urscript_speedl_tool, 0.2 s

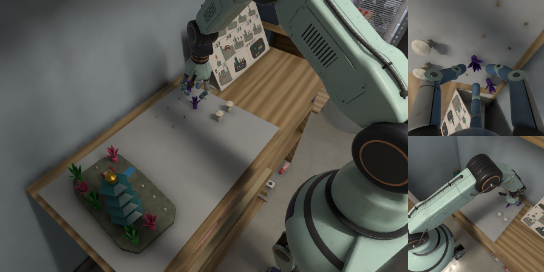R -32 660 801, -11 99 10, -70 -15 70, 42, tips 0 -29 147, 25 15 146, -25 15 147. Base. Camera 1516, 0 75 66, 100 0 0

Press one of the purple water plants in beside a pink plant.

speedl(in_tool([-0.003, 0.005, 0.033, -0.03, 0.03, -0.06]), a=5)
rq_move(180)
set_thumb([0.000, 0.000, 0.000])
set_index([0.000, 0.000, 0.000])
set_middle([0.000, 0.000, 0.000])
set_base([0.000, 0.000, 0.00])
